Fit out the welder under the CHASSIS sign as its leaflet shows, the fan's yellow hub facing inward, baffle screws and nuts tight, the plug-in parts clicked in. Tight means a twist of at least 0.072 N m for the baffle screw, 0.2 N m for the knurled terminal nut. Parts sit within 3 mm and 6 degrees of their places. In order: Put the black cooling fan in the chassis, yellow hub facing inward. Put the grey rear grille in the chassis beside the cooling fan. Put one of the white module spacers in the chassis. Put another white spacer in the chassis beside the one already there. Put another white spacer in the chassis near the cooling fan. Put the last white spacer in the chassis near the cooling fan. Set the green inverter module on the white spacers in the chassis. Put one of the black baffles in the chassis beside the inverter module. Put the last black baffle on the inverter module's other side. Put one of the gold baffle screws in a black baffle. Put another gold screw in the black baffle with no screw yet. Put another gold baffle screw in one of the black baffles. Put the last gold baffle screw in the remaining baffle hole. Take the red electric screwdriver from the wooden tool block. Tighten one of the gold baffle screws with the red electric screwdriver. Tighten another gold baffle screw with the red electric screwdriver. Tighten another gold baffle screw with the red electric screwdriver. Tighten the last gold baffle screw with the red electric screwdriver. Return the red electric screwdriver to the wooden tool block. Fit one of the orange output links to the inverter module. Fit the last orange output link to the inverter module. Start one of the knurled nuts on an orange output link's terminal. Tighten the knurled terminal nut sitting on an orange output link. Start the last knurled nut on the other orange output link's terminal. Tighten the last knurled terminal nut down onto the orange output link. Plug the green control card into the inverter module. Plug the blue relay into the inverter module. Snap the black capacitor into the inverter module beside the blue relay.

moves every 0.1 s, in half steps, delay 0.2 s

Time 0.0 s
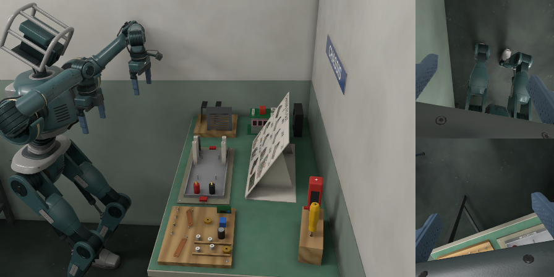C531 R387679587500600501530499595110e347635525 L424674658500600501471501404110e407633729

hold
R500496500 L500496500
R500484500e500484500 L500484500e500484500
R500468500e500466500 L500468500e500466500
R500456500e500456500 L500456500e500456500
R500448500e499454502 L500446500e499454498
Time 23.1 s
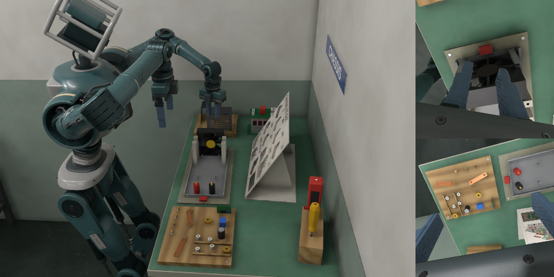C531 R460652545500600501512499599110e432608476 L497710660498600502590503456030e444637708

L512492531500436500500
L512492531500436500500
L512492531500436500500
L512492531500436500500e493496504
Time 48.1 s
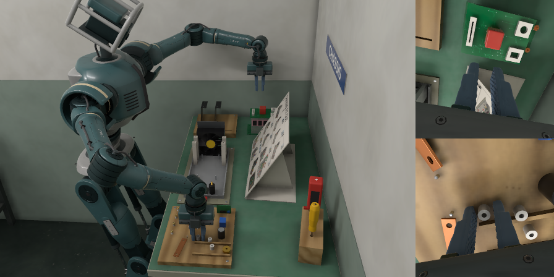C531 R480748508500600500600500490019e427650477 L551696692501600501599499488016e479634713

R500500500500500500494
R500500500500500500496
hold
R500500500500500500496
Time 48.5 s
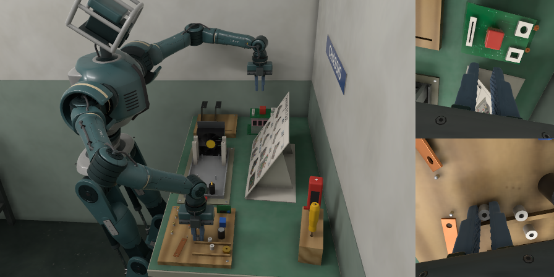C531 R480748508500600500600500490012e427650477 L551696692501600501599499488016e479634713

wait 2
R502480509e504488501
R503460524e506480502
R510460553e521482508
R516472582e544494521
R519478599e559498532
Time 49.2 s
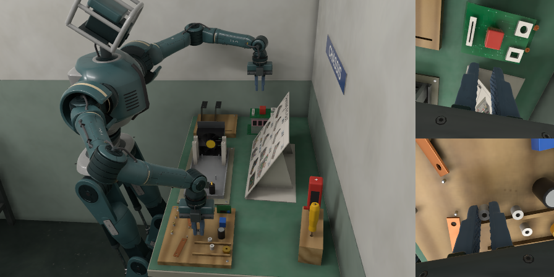C531 R481742514500600500600500490012e429647477 L551696692501600501599499488016e479634713

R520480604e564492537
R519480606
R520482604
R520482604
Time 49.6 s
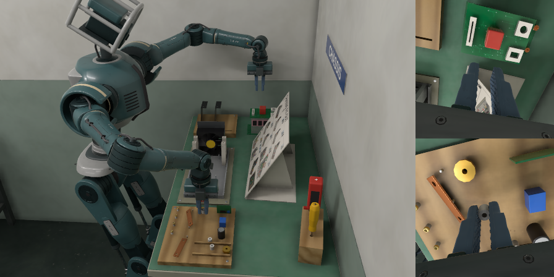C531 R486737535500600500600500490012e443646486 L551696692501600501599499488016e479635713

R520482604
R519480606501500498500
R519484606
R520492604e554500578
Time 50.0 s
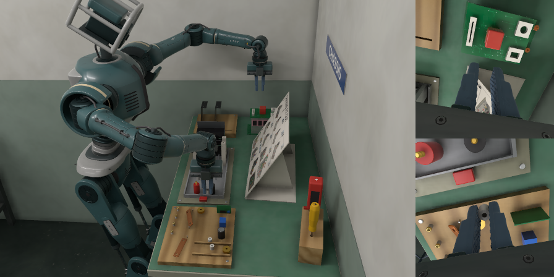C531 R490733558500600500600500490012e457647499 L551696692501600501599499488016e479635713

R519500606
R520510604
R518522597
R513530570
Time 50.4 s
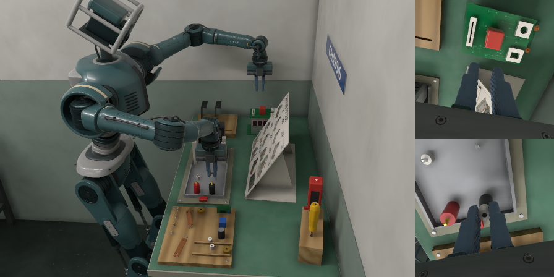C531 R494733581500600500600500490012e468649517 L551696692501600501599499488016e478635713

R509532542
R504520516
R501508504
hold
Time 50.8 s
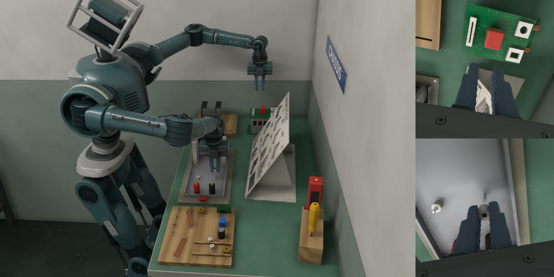C531 R496739591501600500600499490012e471654527 L551696692501600501599499488016e478635713

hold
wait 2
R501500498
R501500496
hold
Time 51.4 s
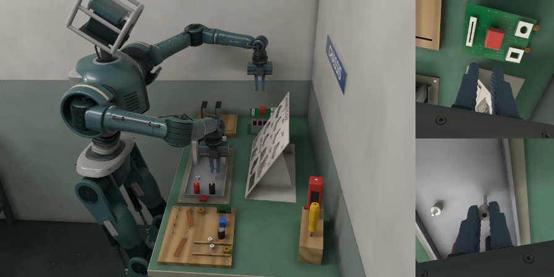C531 R496739591501600500600499490012e471654527 L551696692501600501599499488016e478635713

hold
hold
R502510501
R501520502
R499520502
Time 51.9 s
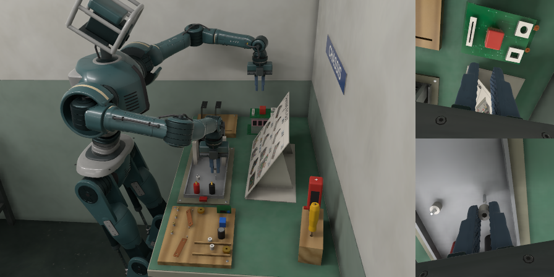C531 R497740591501600500600499490012e471654527 L551696692501600501599499488016e478635713

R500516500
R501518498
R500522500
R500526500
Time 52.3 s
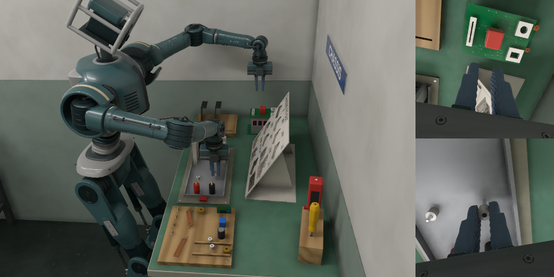C531 R497744591501600500600499490012e471657528 L551696692501600501599499488016e478635713

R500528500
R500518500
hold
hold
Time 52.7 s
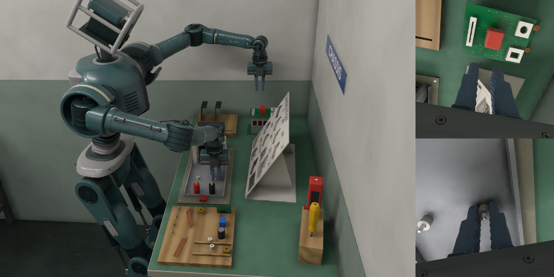C531 R497749591501600500600499490012e470660529 L551696692501600501599499488016e478635713

R500500500502500501510
R500500500502500501506
hold
hold
R502486501
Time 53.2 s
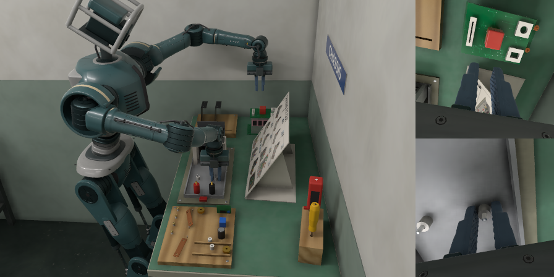C531 R497749591500600501600500491018e470660529 L551696692501600501599499488016e478635713

R500462500
R499444489
R496440470502502499500
R495446444508506500500
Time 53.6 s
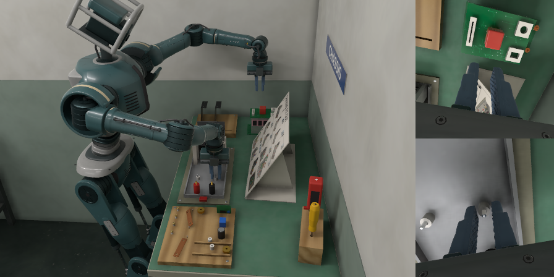C531 R497744591501600501600499491018e470656527 L551696692501600501599499488016e478635713

R494458419511510499500
R493472404513512498500
R492488400515512498500e438488399
R491500395513510498507e430492405
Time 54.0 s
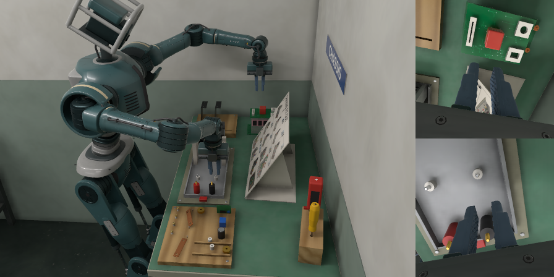C531 R495733577502600507599499485018e463650508 L551696692501600501599499488016e478635713

R491508395513510498500e425496414
R493508396514512496500
R492506398514512496500
R491508395514512496500
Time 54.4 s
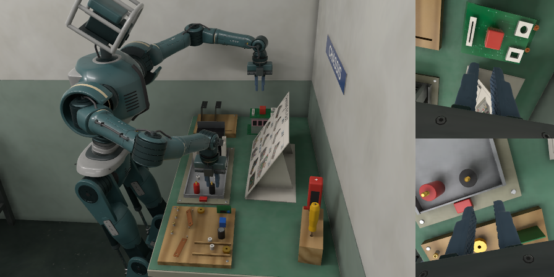C531 R493733555506598518597499477025e446649488 L551697692501600501599499488016e478635713

R493508396514512496500
R493506396514512496500
R492506398514512496500
R492506398514512496500
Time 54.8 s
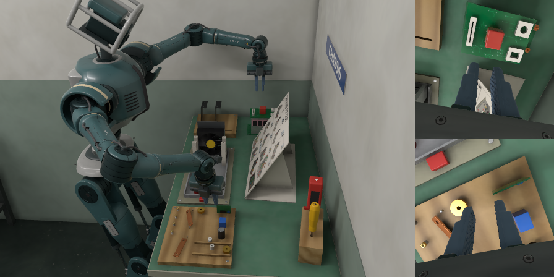C531 R492734532511595527595498467025e428651477 L551696692501600501599499488016e478635713

R492506398514510496500e445498482
R493506396514510496500e454498487
R495504396514512496500
R493504410512510495500
